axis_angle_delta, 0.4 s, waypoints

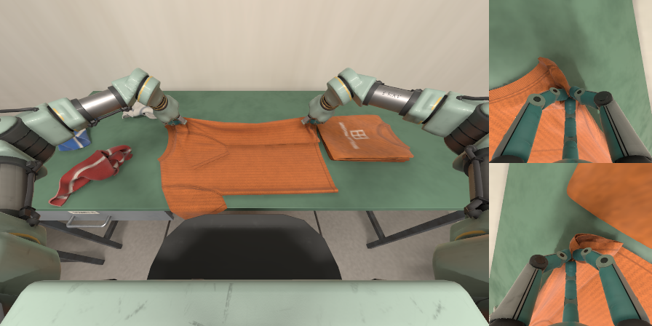R 663 -274 905, 53 1 -85, -85 -1 -53, 3, tips 0 -6 146, 8 7 146, -10 7 143. L 661 278 905, 52 0 -85, 85 0 52, 3, tips 0 6 146, 4 -10 145, -10 -6 141. Base. Head 0 52. Camera 102 0 1334, 61 0 -79, 0 -100 0

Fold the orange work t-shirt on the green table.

right position: 5.7 0.0 -3.1; rotation: -0.20 0.98 0.03 2.3; gripper: 3.6; thumb: 0.0 3.2 -2.5; index: -3.5 -2.3 -3.7; middle: 2.8 -1.7 -2.5
left position: 5.7 0.0 -3.1; rotation: -0.05 0.99 0.12 1.9; gripper: 3.2; thumb: 0.0 -3.1 -2.3; index: -3.2 2.6 -3.6; middle: 2.5 1.4 -2.1
base: 0.0 0.0 0.0
head: -0.2 0.0
